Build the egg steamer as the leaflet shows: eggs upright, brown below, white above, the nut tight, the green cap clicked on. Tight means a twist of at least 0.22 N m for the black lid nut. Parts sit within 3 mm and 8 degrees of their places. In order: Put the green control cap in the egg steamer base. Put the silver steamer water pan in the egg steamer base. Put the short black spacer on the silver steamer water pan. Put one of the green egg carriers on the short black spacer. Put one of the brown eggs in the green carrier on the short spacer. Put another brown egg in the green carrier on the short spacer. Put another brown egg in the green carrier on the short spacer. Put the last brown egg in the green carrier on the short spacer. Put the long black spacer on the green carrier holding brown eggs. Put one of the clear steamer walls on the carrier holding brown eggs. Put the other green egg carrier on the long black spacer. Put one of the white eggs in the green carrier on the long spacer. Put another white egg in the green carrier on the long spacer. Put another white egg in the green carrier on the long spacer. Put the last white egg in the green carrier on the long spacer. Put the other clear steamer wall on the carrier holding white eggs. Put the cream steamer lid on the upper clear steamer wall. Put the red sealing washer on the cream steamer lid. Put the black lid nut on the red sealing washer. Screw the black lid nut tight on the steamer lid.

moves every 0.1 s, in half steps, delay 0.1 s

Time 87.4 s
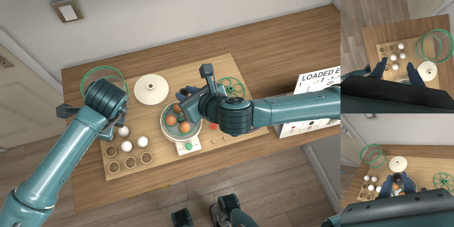C569 R507631318458569559581499559027e605591290 L451635294467594505512499599055e434592225

R500548500
R500534500
R501518498
hold
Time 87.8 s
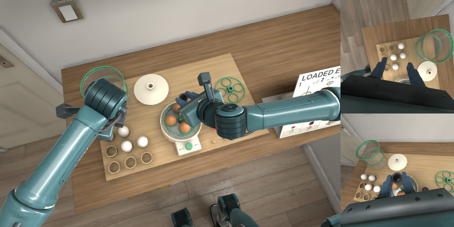C569 R507640318458569559581499559027e605595292 L451635294467594505512499599055e434592225

R500500500
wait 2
R500524500
R500552500
R500578500e494534511
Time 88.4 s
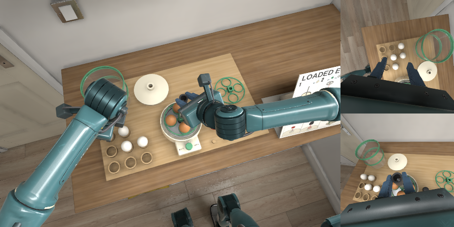C569 R507642318458569559581499559027e605596292 L451635294467594505512499599055e434592225

R500588500e492542512
R500590500e492546512
R500586500e492544510
R500568500
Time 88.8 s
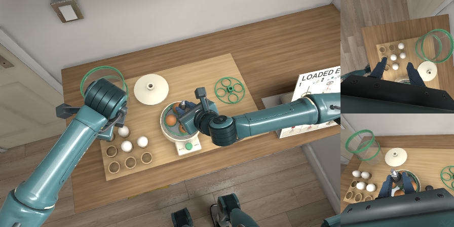C569 R508659318458569559581499559027e603605295 L451635294467594505512499599055e434592225

R500550500
R500532500
R500522500
hold
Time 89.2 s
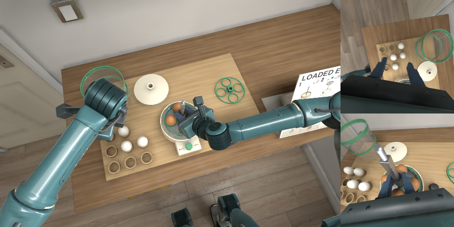C569 R508671318458569559581499559027e602611296 L451635294467594505512499599055e434592225

R500504500
R500502500
hold
hold
R500502500500500500519
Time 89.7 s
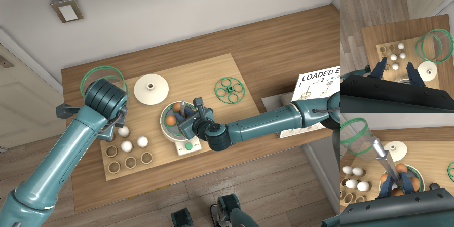C569 R508672318458569559581499559027e602612296 L451635294467594505512499599055e434592225

hold
hold
hold
hold
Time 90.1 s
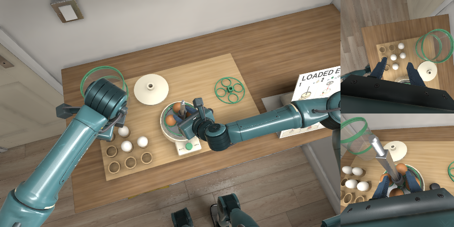C569 R508672318458569559581499559046e602612296 L451635294467594505512499599055e434592225

hold
R510480489 L483512518501506504485
R522460478 L466526537501514511500
R544444481e549460493 L449542557503522516500e507512517
R564442492498498499500e568456487 L441548569506526519500
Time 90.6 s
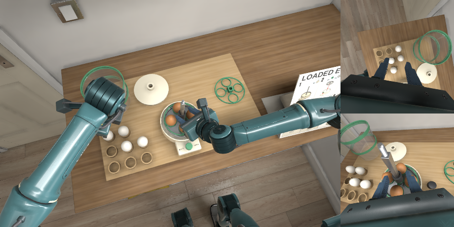C569 R511667315457569559581499559046e604610296 L447638299463593508519500598040e434593226

R579442510e589462481 L435550575508528522500
R585448522e597474476 L435550575508528522500
R587452529498498499500e599482470 L434552577509528522500
R587452531e594486464 L436550576510528520500
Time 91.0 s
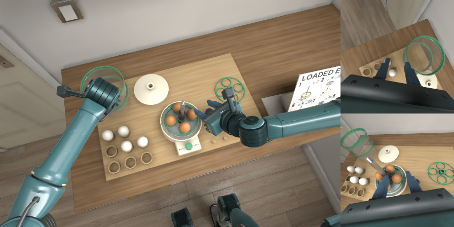C569 R527655317457569558580500560046e621602292 L433649315452586520538500593040e436598231

R587452531e592490459 L443546569511526518500
R587454529e587496455 L450538559509522516500
R587454529498500499500e581502454 L464528545509516511500
R585454531498498499500e573506453 L477518530506510506500
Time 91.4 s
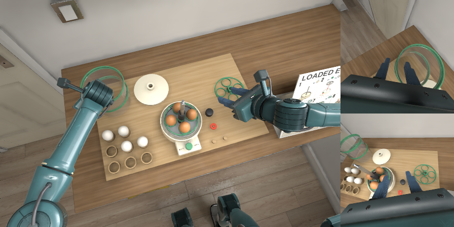C569 R545645324456569557580500561046e641600284 L422658328447578533553500585040e437604236

R577458528e559506457 L489510515503506503500
R564466522e546506463 L496502505
R545476515
R530484512
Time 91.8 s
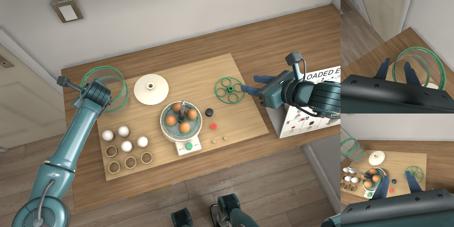C569 R560637329456570556579501561046e654602275 L420660331446576537556500583040e437606237

R515492507
hold
hold
hold
R500500500
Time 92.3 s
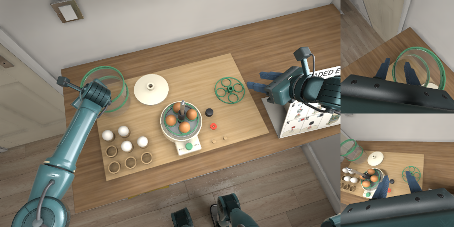C569 R563635330456570556579500561046e657602273 L420660331446576537556500583040e437606237

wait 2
L501522498
L503544497
L501550498
L500536500
